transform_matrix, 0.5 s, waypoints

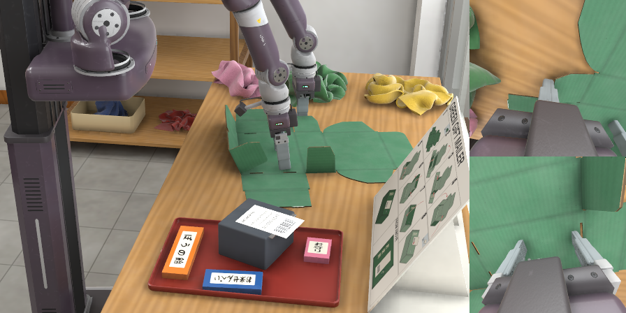R 459 -46 16, 13 1 -99, 4 -100 0, 94. L 529 197 12, 0 0 -100, 4 -100 0, 0. Base. Camera 326 -1778 896, 1 89 -45, 100 -1 0
right matrix: 0.990 0.040 0.133 0.459 0.039 -0.999 0.005 -0.046 0.133 0.000 -0.991 0.016; gripper: 0.094
left matrix: 0.999 0.045 0.005 0.529 0.045 -0.999 0.004 0.197 0.005 -0.004 -1.000 0.012; gripper: 0.000
base: 0.000 0.000 0.000

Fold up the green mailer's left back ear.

right matrix: 0.990 0.040 0.136 0.459 0.039 -0.999 0.007 -0.046 0.136 -0.001 -0.991 0.008
left matrix: 0.999 0.044 0.005 0.530 0.044 -0.999 0.003 0.161 0.005 -0.002 -1.000 0.055
